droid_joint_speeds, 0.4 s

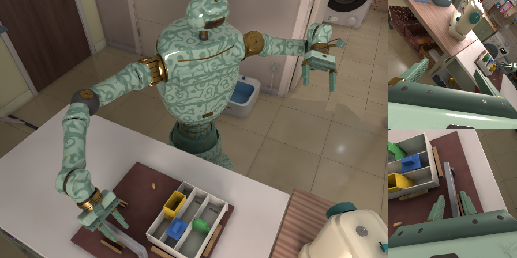R joints -52 118 47 56 -60 69 -74, 622 -534 91, 48 31 -83, 54 -84 0, 38. L joints 50 72 0 131 113 -87 -113, 483 289 263, 73 -44 -53, -29 -89 35, 110. Torso joints 246. Base. Camera 1062 -475 921, -63 28 -72, 42 91 -2

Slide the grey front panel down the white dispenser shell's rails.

[-0.08, 0.01, 0.02, 0.00, 0.06, -0.09, 0.00, 0.65, 0.00, 0.00, 0.00, 0.00, 0.00, 0.00, 0.00, 0.00, 0.000, 0.000, 0.000, 0.000]
